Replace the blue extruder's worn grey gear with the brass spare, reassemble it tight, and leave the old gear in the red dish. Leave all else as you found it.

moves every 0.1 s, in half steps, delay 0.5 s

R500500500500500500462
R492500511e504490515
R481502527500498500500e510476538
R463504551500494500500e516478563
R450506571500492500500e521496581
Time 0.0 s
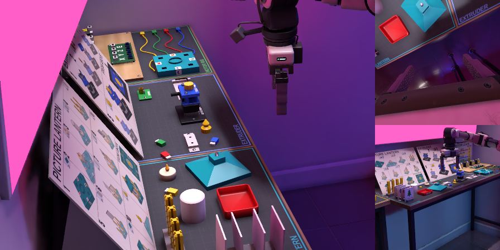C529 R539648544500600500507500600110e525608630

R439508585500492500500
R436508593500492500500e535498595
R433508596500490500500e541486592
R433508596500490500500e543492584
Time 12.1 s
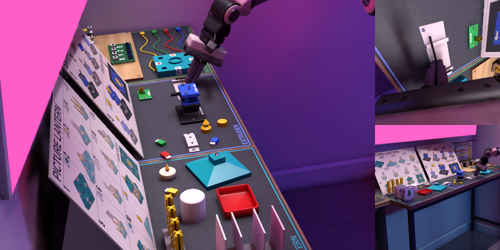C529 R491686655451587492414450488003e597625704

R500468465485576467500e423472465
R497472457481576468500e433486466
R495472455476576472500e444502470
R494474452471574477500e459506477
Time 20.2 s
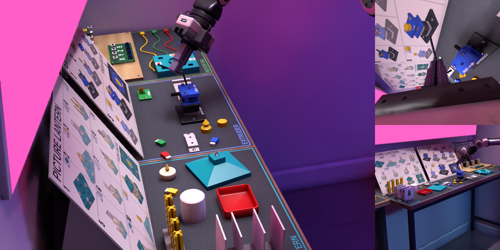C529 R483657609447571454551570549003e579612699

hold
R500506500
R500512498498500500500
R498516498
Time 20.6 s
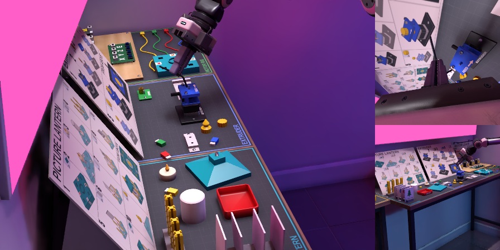C529 R483659610446573458556568547003e577609698

R496514499498500500500
R496510499
R498506500
R498504500
R498506502
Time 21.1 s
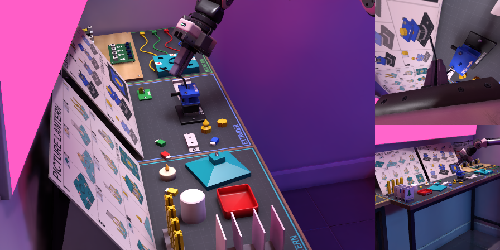C529 R483660609446573458556568547003e577610698

hold
hold
R500502500497500504500
R502500500495500507500
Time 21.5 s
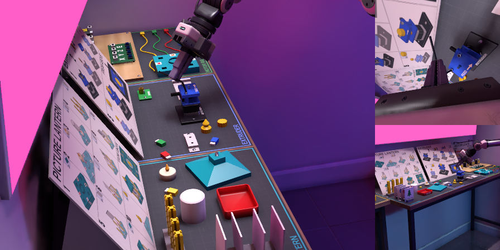C529 R482662609446573457556569546003e577612698

R504500503490500512500
R504500503487500518500
R506500503485500520500e540546515
R506502503485498520500
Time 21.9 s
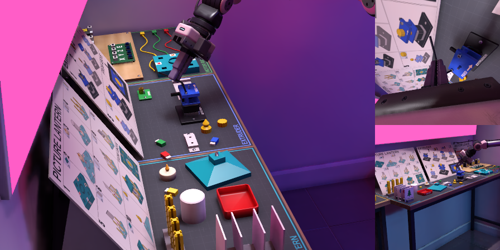C529 R482663609446572457556569546003e577612698

R504502503485494520500
R504502503485492516500
R506504503490506511500
R508504503495518505500e525564496
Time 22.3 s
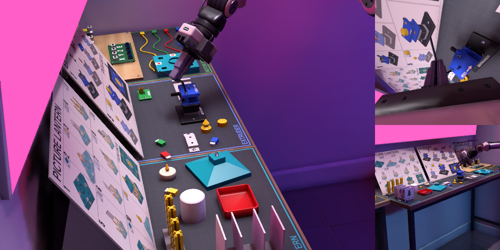C529 R482662610440565452550576541003e581618700

R504504501497504504500e508508499
R499506496500480500500e483416505
Re481412507
R500504500502502498500
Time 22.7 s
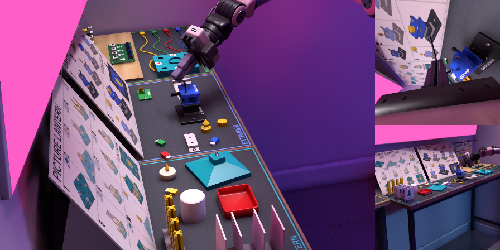C529 R483662610434551444538586534003e589627702

R502504502502512498500e506532499
hold
hold
hold
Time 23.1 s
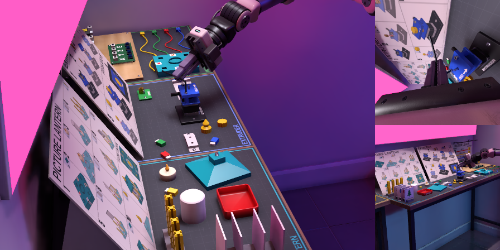C529 R484662611432546443535589530003e591627702

R499506496500488500500
R497506493500476498500
R495506495502472498500e472438495
R493504495504472499500
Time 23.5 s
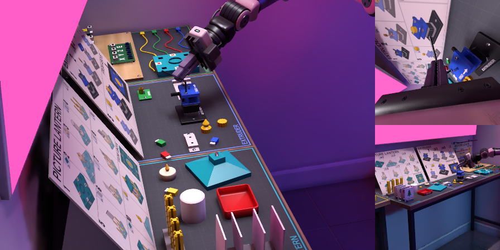C529 R484662611431547445536588530003e591627702

R493504493502470500500e495594495
R493504491502466500500e486590487
R495504491502466502500e479576482
R495504491502466502500
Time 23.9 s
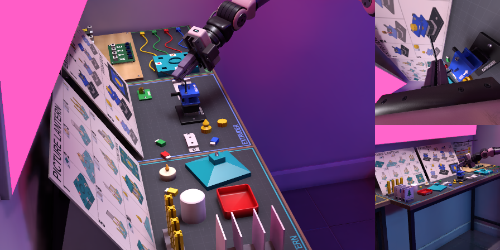C529 R483662610435546439534589532003e589617702

R495504491502466500500
R496504489502466500500
R497504491502472500500
R499504496500484502500
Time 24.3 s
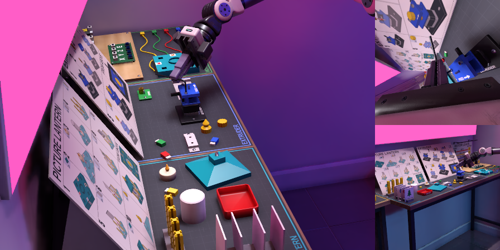C529 R482662609450547428527588539003e586628701

hold
hold
R500498500
R500490500
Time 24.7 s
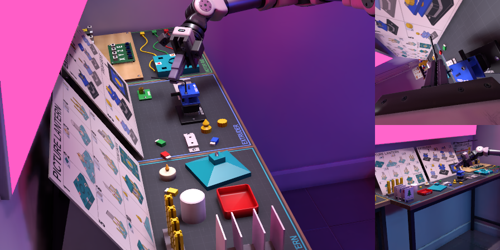C529 R482662607468547418517588544003e580638696

R500482500502498500500
R500476500502496498500
R502478500509488497500e478464498
R505478505517478497500
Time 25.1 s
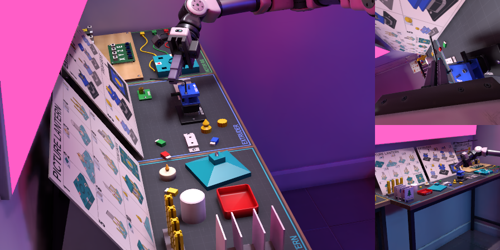C529 R481662606473546415513589544003e578641695

R514486525529462497500
R523496546539450496500
R525506567545442499500e451426480
R528512578548438504500
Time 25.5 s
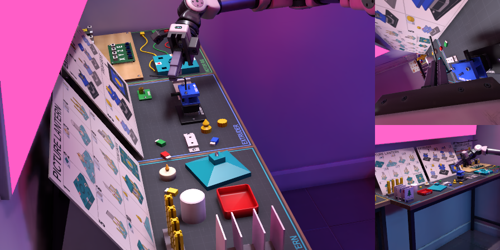C529 R482659606475548416513588546003e577639695

R527516584549436508500
R524516585548436514500
R522516587547436520500e493446493
R520514588545436524500e508444501
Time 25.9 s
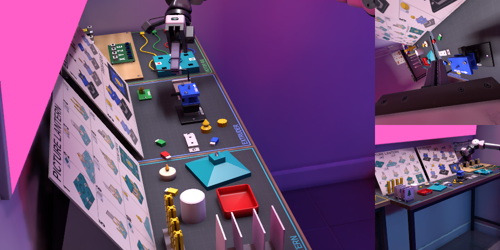C529 R484657611495563422502578563003e569628693

R516512588542438529500e519452509
R512514585537438533500e537468520
R509516581532438538500e550480529
R506520572528436539500e563488535
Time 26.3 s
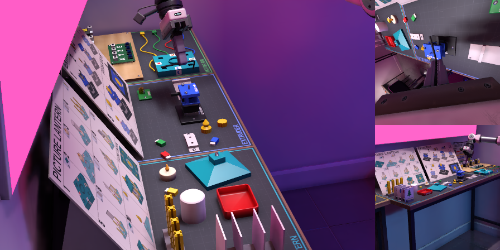C529 R489659627519584450468554578003e562615689

R502532551523436542500
R495550532519436546500
R492564513512438547500
R489568504509440546500e576556533
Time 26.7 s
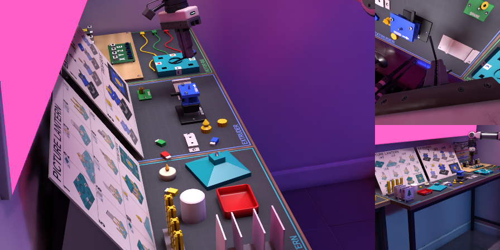C529 R493662644515598484428522566003e565606691

R490562496503446543500e571558526
R493552495500454536500
R495536495498468526500
R496528497497480516500
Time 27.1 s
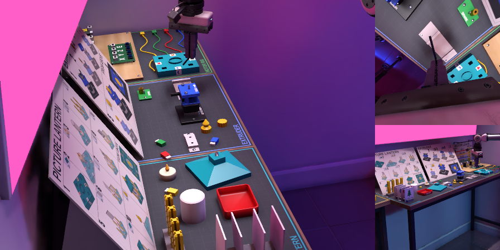C529 R493669655489599503405488529003e578608698

R498522500
R500522500
R500518500500500500500
R500512500
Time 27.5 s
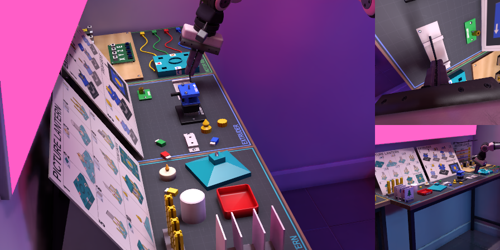C529 R491681655460592496409460492003e592619703

R500506500
hold
hold
R500502502500500498510
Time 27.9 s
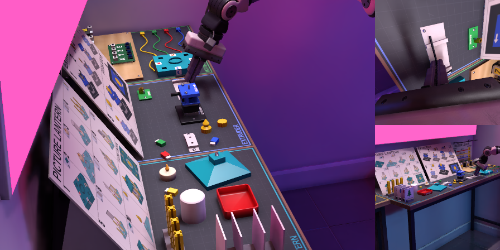C529 R491686655454588492413453484003e596625704

hold
hold
hold
hold
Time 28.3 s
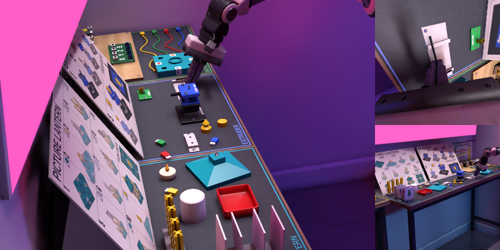C529 R491687655454588491413453485003e596626704

hold
R504492501500506500500
R510474504500514498500
R512452502501538494500
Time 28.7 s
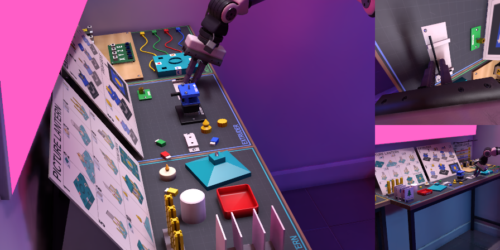C529 R491687655454589491413453484013e596626703

R509440497500570488500
R503442480498596486500e415456478
R499454457495610483500e385464462
R498466437492614485500
R501474423488616486500
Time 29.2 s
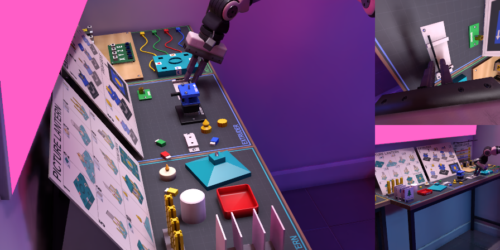C529 R492684655455589494412454490013e596625704

R502478417486616489500
R500476415483616491500
R498476415483616493500
R496476412482616497500
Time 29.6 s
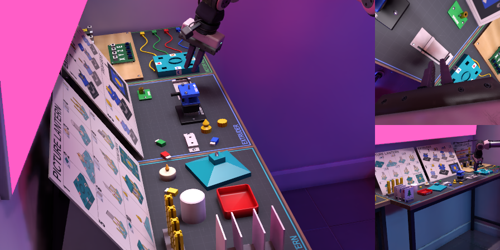C529 R493674650469593518420464549013e582617700

R497476410483616503500
R495474410483616505500
R492478414484616510500
R489484419486614512500
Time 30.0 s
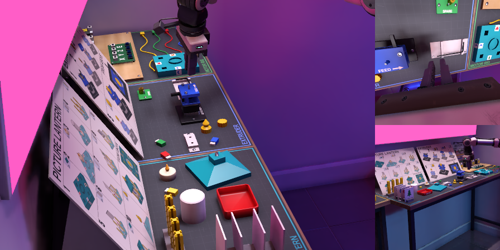C529 R493669634494597523478476595013e559619687

R492502438488606512500
R494524464492592513500
R496538487494568509500
R498536498497542506500e514388535
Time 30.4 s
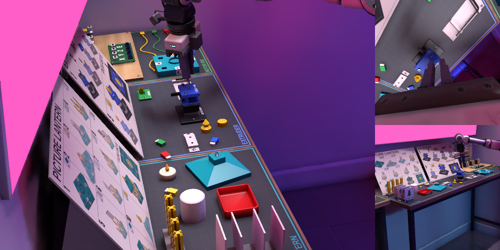C529 R491663616507599511554487583013e547625676

R500524500499520504500e514330535
R501514506
R501510504
hold
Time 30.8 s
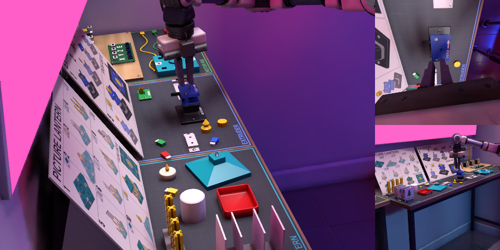C529 R490665605502600501595498530013e544631670

hold
hold
hold
R500500500500500500487
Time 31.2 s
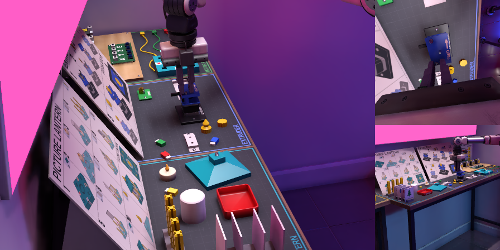C529 R490670605500600500599500517013e546612675

hold
hold
hold
R502500500
hold
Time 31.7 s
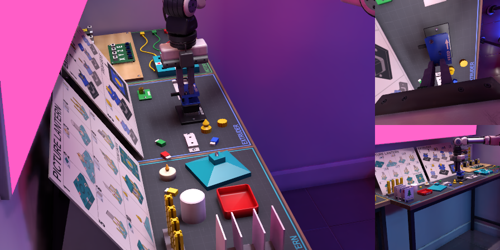C529 R490670605500600500598500517013e546612675

R502500500500492500500
R502500500500454500500
R502500500500410498500e502504502
R502500500500382498500
R502500500502376498500e500500500
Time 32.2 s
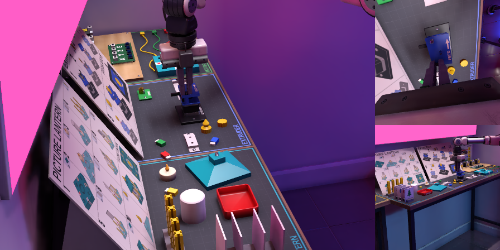C529 R490670605500600500599500517007e546612675

R502500500502376500500
R502500500500378500500e502502502
R502500500500378498500
R502500500500378498500e500500500
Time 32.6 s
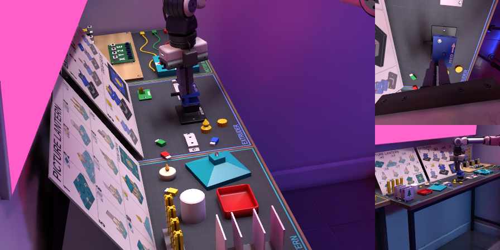C529 R490670605500600500584500554007e546613675

R502500500502376500500
R502500500502376500500
R502500500500378500500e502504502
R502500500500378498500
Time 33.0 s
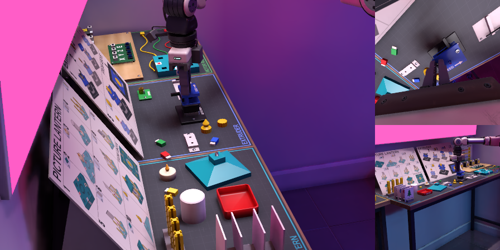C529 R490670605500600500515501599007e546614675

R502500500500378500500e500500500
R502500500502376500500
R502500500502376500500e500500500
R502500500502376500500
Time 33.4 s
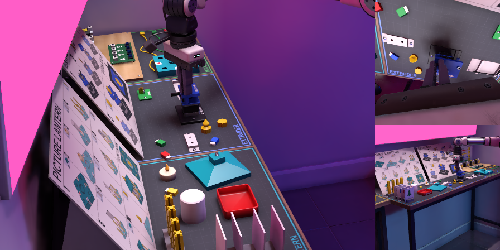C529 R490670605500600500436500577007e546615675

R502500500500378498500e498500498
R502500500500378498500
R502500500500378500500e498498498
R502500500500376500500
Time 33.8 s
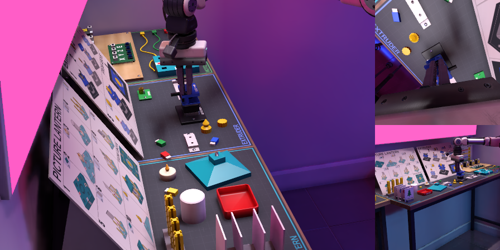C529 R490670605500600500400500503007e546615675

R502500500500376500500e500500500
R502500500502378500500
R502500500502378500500e498500500
R502500500500384500500
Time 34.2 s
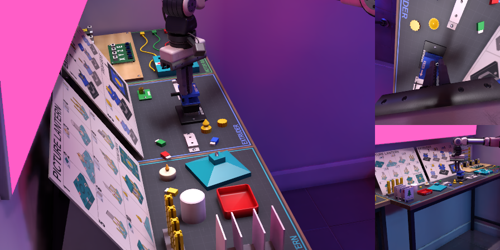C529 R489670605500600500431500427007e546616675

R502500500500424498500
R502500500500468500500
hold
hold
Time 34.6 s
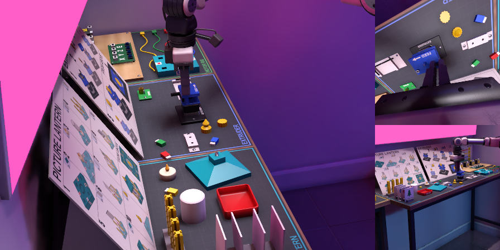C529 R489670605500600500509500400007e546616675

R502500500500500498510
R502500500500500498506
hold
hold
